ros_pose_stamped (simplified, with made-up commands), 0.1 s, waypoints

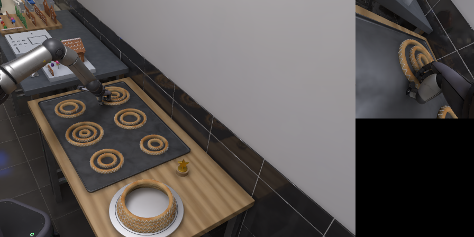R 595 -298 6, 0 1 -100, 99 -10 0, 3, tips 15 30 89, 15 53 91, 5 36 55, -8 34 50. Base. Camera -652 -1095 1022, 77 23 -60, 35 -93 9
pose: {position: {x: 0.5949, y: -0.2979, z: 0.0063}, orientation: {x: -0.742, y: -0.670, z: -0.002, w: 0.002}}
gripper: {position: 0.0028}
thumb: {thumb_x: 0.0146, thumb_y: 0.0296, thumb_z: 0.0893}
index: {index_x: 0.0149, index_y: 0.0534, index_z: 0.0905}
middle: {middle_x: 0.0053, middle_y: 0.0365, middle_z: 0.0552}
ring: {ring_x: -0.0083, ring_y: 0.0338, ring_z: 0.0502}
base: {forward: 0.0000, left: 0.0000, turn_left: 0.000}

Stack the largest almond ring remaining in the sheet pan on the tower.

pose: {position: {x: 0.5948, y: -0.2980, z: 0.0404}, orientation: {x: -0.743, y: -0.669, z: 0.001, w: 0.000}}
gripper: {position: 0.0000}
thumb: {thumb_x: 0.0156, thumb_y: 0.0394, thumb_z: 0.0842}
index: {index_x: 0.0169, index_y: 0.0414, index_z: 0.0855}
middle: {middle_x: 0.0053, middle_y: 0.0375, middle_z: 0.0532}
ring: {ring_x: -0.0083, ring_y: 0.0348, ring_z: 0.0482}
base: {forward: -0.0002, left: 0.0000, turn_left: 0.000}
